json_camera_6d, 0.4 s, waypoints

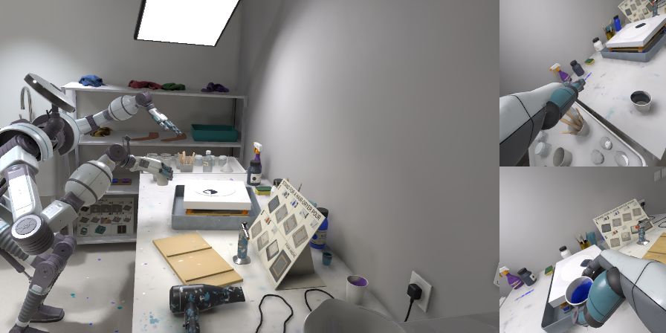R -410 32 1834, 25 37 89, 93 16 -33, 55, tips 22 19 153, 30 95 155, 6 94 155. L -570 -199 2474, -7 96 28, -98 -11 14, 35, tips 73 -128 92, 38 -177 119, 6 -190 126. Base. Camera 1560, 8 -96 -27
{"right": {"position": [-0.410, 0.032, 1.834], "rotation": [0.263, -0.916, 0.304, 0.931, 0.159, -0.327], "gripper": 0.055, "thumb": [0.022, 0.019, 0.153], "index": [0.030, 0.095, 0.155], "middle": [0.006, 0.094, 0.155]}, "left": {"position": [-0.570, -0.199, 2.474], "rotation": [-0.169, 0.261, -0.950, -0.983, -0.113, 0.144], "gripper": 0.035, "thumb": [0.073, -0.128, 0.092], "index": [0.038, -0.177, 0.119], "middle": [0.006, -0.190, 0.126]}, "base": [0.000, 0.000, 0.000]}

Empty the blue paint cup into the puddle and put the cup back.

{"right": {"position": [-0.315, 0.010, 1.842], "rotation": [0.361, -0.895, 0.261, 0.849, 0.200, -0.489], "gripper": 0.040, "thumb": [0.022, 0.023, 0.153], "index": [0.030, 0.091, 0.155], "middle": [0.006, 0.093, 0.154]}, "left": {"position": [-0.570, -0.198, 2.474], "rotation": [-0.169, 0.259, -0.951, -0.983, -0.112, 0.145], "gripper": 0.035, "thumb": [0.072, -0.128, 0.092], "index": [0.038, -0.178, 0.119], "middle": [0.006, -0.190, 0.126]}, "base": [0.000, 0.000, 0.000]}
